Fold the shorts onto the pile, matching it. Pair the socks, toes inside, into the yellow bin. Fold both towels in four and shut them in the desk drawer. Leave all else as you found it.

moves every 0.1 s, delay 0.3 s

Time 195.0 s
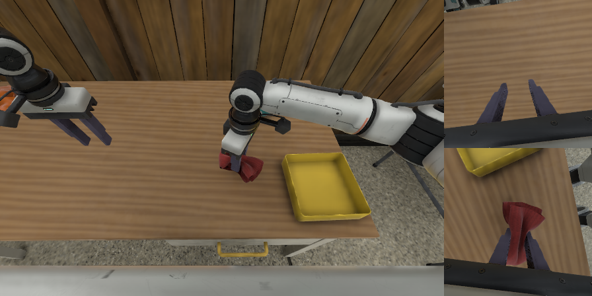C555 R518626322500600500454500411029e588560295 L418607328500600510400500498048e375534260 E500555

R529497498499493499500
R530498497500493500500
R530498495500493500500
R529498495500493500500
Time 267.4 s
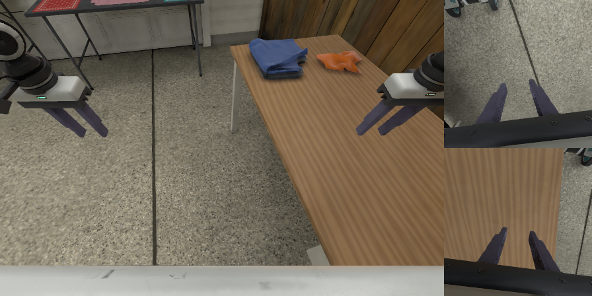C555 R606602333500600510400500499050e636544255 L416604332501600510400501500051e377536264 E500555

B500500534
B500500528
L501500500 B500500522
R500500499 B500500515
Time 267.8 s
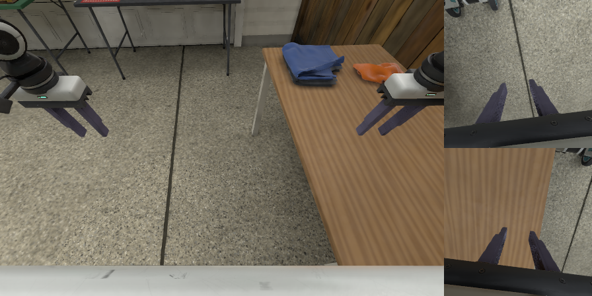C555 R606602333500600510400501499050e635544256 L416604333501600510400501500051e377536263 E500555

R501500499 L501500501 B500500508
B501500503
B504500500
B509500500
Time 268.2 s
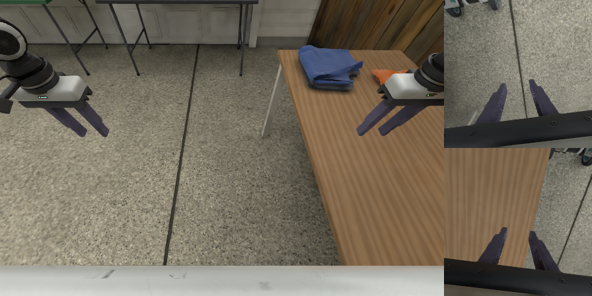C555 R606602333501599510400501499050e635544257 L416604333501600510400501500051e376536262 E500555

B516500500
B522500500
B527500500
B531500501
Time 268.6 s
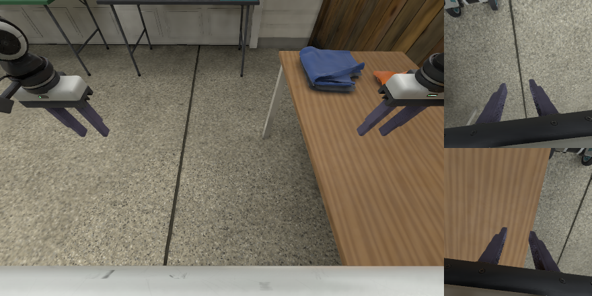C555 R606602333500599510400500499050e635544257 L416604333501600510400501500051e376536262 E500555

L500500500 B536500501
B542500500
B546500500
B550500501
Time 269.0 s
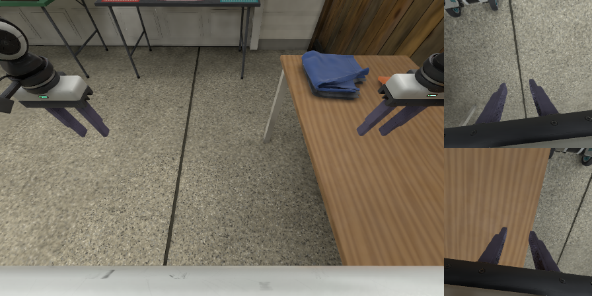C555 R606602333500599510400500499050e635544256 L416604333501600510400501500051e376536260 E500555

B554500501
B558500500
B561500500
B564500500
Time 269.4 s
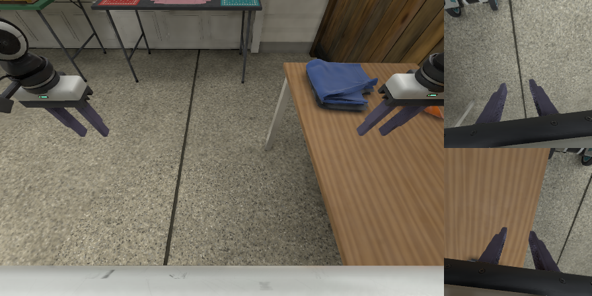C555 R606602333500599510400500499050e635544255 L416604333501600510400501500051e376536259 E500555

B566500501
B568500501
B569500501
B571500500
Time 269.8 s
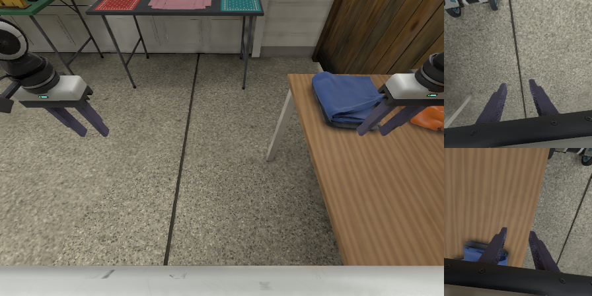C555 R606602333500599510400500499050e635544254 L416604333501600510400501500051e376536259 E500555

B572500500
B572500500
B571500501
B571500501
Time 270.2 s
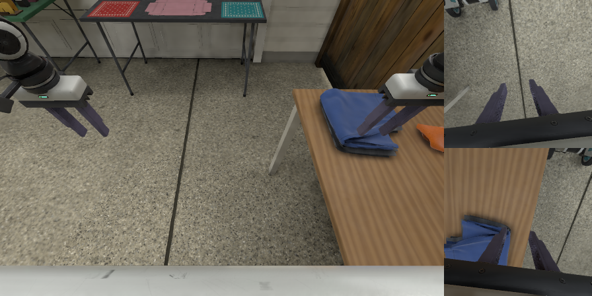C555 R606602333500599510400500499050e635544254 L416604333501600510400501500051e376536258 E500555

B570500501
B568500500
B566500500
B564500501
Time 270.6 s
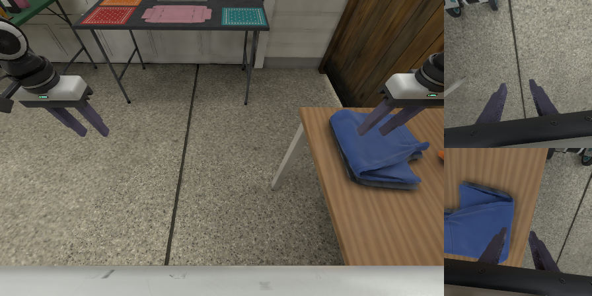C555 R606602333500599510400500499050e635544254 L416604333501600510400501500051e376536258 E500555

B561500501
B558500500
B555500500
B551500500
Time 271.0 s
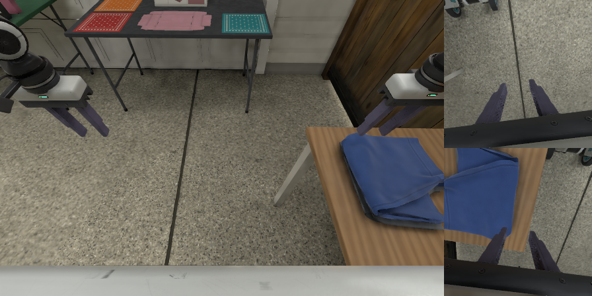C555 R606602333500599510400500499050e635544258 L416604333501600509400501500051e376536262 E500555

B546500501
B542500501
B537500500
B532500500
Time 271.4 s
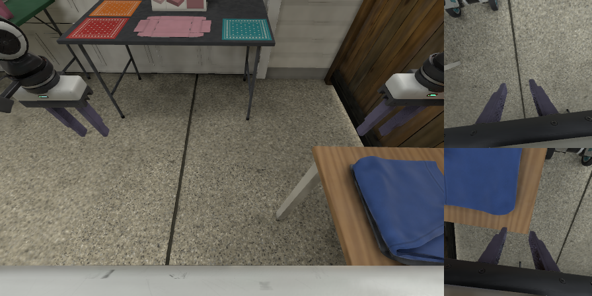C555 R606602333500600510400500499050e635544255 L416604333501600509400501500051e376536259 E500555

B527500500
B522500500
B516500500
B510500500
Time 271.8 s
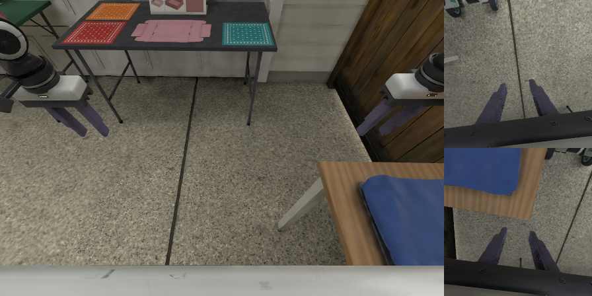C555 R606602333500600510400500499050e635544256 L416604333501600509400501500051e376536261 E500555

B505500500
B502500498
B502500492
B503500485
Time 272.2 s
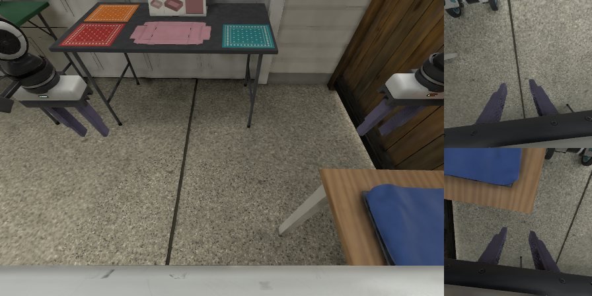C555 R606602333500600510400500499050e635544257 L416604333501600509400501500051e376536262 E500555

B506500477
B508500470
R501500500 L501500501 B509500464
R501500499 B510500457
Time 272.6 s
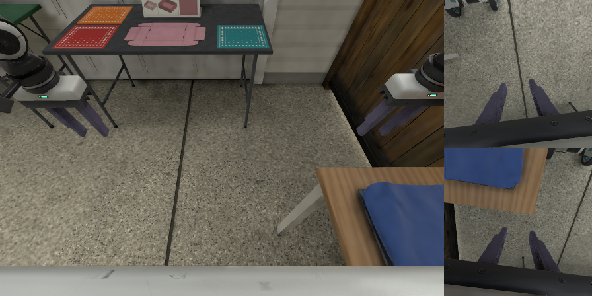C555 R606602333500599510400500499050e634544259 L416604333501600510400501500051e376536261 E500555

B512499451
B513499445
L501500501 B514499440
B515499436
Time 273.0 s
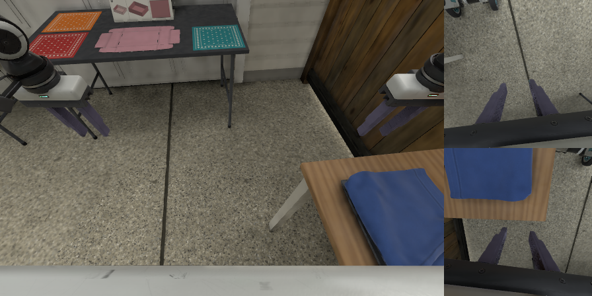C555 R607602333500599510400501499050e634544259 L416604333501600510400501500051e376536259 E500555

B516499432
R501501500 B517499428
B518499424
R500500499500501500500 B519499422
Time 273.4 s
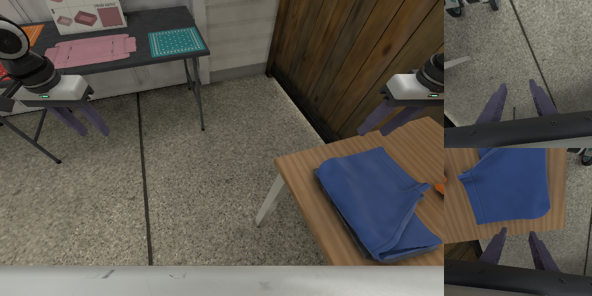C555 R607602333500599510400500499050e634544260 L416604333501600509400501500051e375536258 E500555

R500500499 B519499420
B519498419
L501500500 B519498419
B519499419
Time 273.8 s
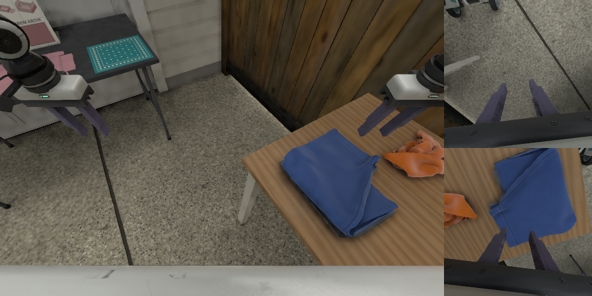C555 R607602333500599510400500500050e634544260 L416604333501600509400501500051e375536257 E500555

B519499419
B519499421
L500500500 B518499423
B518498426
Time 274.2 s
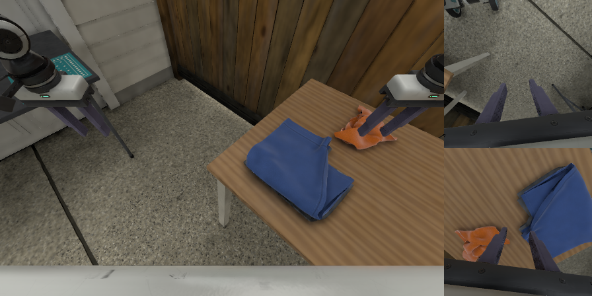C555 R607602333500599510400500500050e634544260 L417604333501600509400501500051e375536258 E500555

B517498429
B516499433
B515500437
B514500442
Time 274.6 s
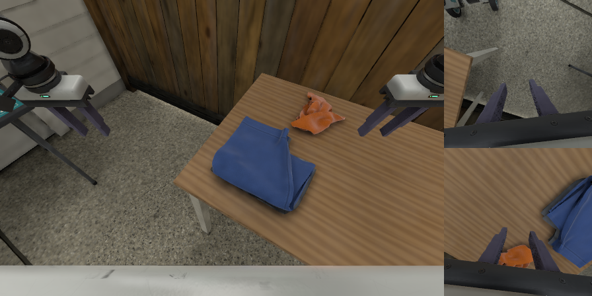C555 R607602333500599510400500500050e634544259 L417604333501600509400501500051e375536258 E500555

R500500501 L499500500 B512499448
R500500501 B511499453
L500499499 B509499459
B508500466
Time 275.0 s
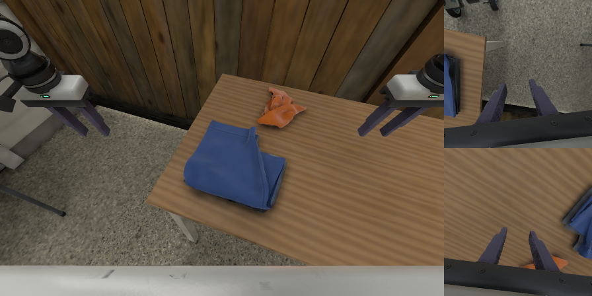C555 R607602333500599510400500500050e634544259 L417604333501600509400501500051e376536259 E500555

R499499500 L499500499 B506500473
B505500480
R499500500 B503500487
R499500501500499500500 L499500500
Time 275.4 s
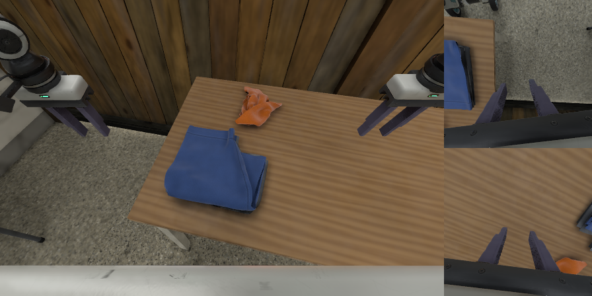C555 R607602333500599510400500500050e634544258 L416604333501600509400501500051e376536261 E500555

hold
hold
hold
hold
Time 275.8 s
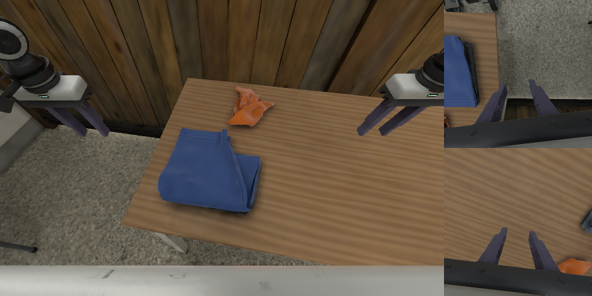C555 R606602333500599510400500499050e635544257 L416604333501600509400501500051e376536262 E500555

R494502504501499500503 L509501504501502500500
R488505509502498500508 L519503509501503500506
R482508514503497501500 L529505514502505500500
R477510517503496501513 L537506518503507499511
R474510518504495500500 L540506519504507499500
